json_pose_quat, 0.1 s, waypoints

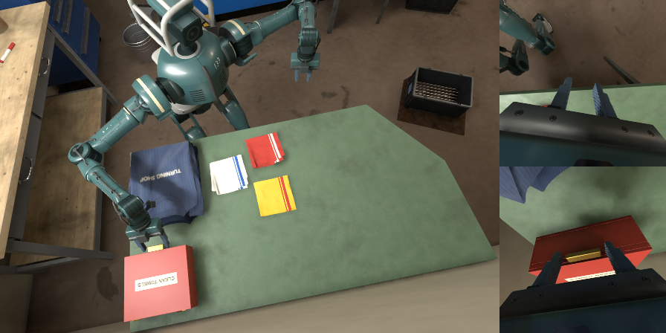R 476 -542 887, 44 -25 -86, 49 87 -1, 77. L 316 347 953, 0 1 -100, 72 70 1, 38. Base. Camera 819 -268 1843, -34 19 -92, 63 77 -8
{"right": {"position": [0.476, -0.542, 0.887], "rotation": [0.253, 0.242, 0.934, -0.069], "gripper": 0.077}, "left": {"position": [0.316, 0.347, 0.953], "rotation": [0.000, 0.388, 0.922, 0.003], "gripper": 0.038}, "base": [0.000, 0.000, 0.000]}

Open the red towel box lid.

{"right": {"position": [0.475, -0.542, 0.888], "rotation": [0.255, 0.241, 0.934, -0.070], "gripper": 0.065}, "left": {"position": [0.316, 0.346, 0.953], "rotation": [-0.001, 0.390, 0.921, 0.003]}}
